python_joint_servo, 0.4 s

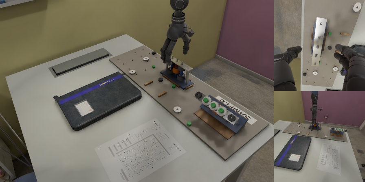R joints 91 73 -107 84 -74 2 -45, 677 -742 157, 0 0 -100, -82 57 0, 108, tips 0 -69 177, 15 61 178, -15 61 178. Torso joints 791. Base. Camera -230 -836 705, 72 25 -65, 27 -96 -7
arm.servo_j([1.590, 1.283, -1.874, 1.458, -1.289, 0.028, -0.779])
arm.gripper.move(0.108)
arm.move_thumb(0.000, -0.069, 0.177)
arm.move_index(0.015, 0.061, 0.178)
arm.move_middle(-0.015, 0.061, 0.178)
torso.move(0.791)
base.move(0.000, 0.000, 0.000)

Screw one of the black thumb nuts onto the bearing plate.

arm.servo_j([1.610, 1.286, -1.873, 1.490, -1.320, 0.026, -0.934])
arm.gripper.move(0.078)
arm.move_thumb(0.000, -0.056, 0.177)
arm.move_index(0.015, 0.042, 0.178)
arm.move_middle(-0.015, 0.042, 0.178)
